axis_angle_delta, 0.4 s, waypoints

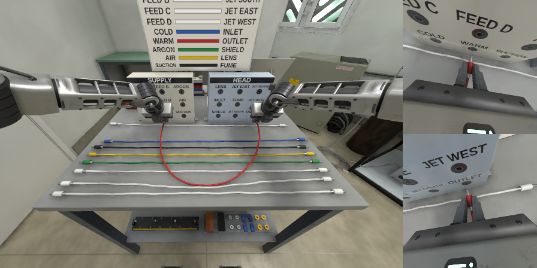R 645 -253 56, 57 0 -82, 0 -100 0, 13. L 642 171 57, 58 0 -82, 0 -100 0, 14. Base. Head 0 40. Camera 125 0 405, 76 0 -65, 0 -100 0

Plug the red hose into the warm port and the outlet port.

right position: 0.6 0.0 -0.5; gripper: 0.0
left position: 0.6 0.0 -0.5; rotation: -0.07 -0.55 0.83 0.2; gripper: 0.0
base: 0.0 0.0 0.0
